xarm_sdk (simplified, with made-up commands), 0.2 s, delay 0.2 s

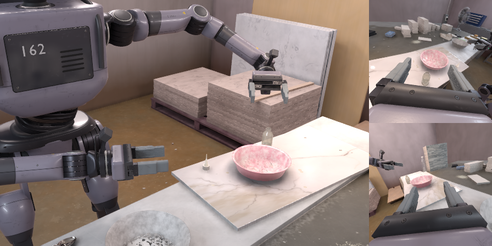R 454 144 903, 43 90 0, 90 -43 1, 64. L 382 599 944, 74 -61 -27, -63 -77 0, 94. Camera 1188 -315 1404, -74 53 -42, 58 81 1
right.set_servo_cartesian([454.4, 144.3, 903.5, 83.8, -89.3, 160.9])
right.set_gripper_position(583)
left.set_servo_cartesian([382.0, 599.1, 944.2, -179.5, -74.3, -39.8])
left.set_gripper_position(847)

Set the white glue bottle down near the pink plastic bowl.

finish()
